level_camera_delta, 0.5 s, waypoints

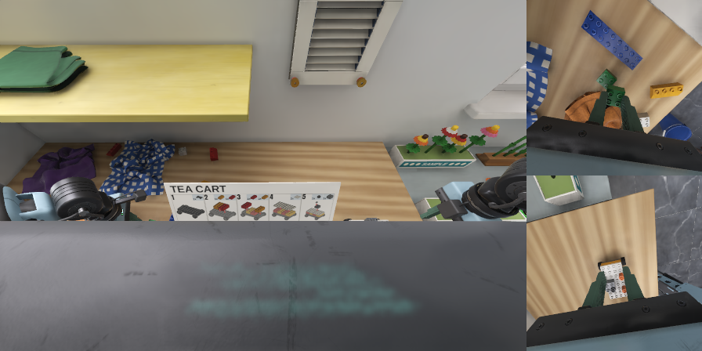R 438 451 145, -1 100 0, 1 0 -100, 30. L -397 549 166, -1 100 1, 31 1 -95, 25. Base. Head 0 57. Camera 623, 0 84 55, 100 0 0

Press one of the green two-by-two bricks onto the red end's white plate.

L484493424499503499485 B500500500 E500499
